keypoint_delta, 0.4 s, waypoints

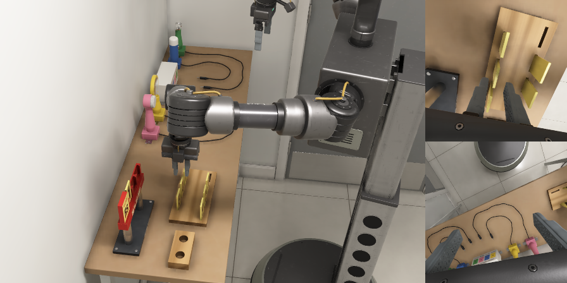R 180 824 1520, 0 100 0, -33 0 -95, 110. L -80 1124 1191, 0 100 0, 99 0 -14, 25. Base. Camera 1239, 1 64 77, 100 -2 0

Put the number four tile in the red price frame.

R500500500 L500550501500499497500499498 B500500500
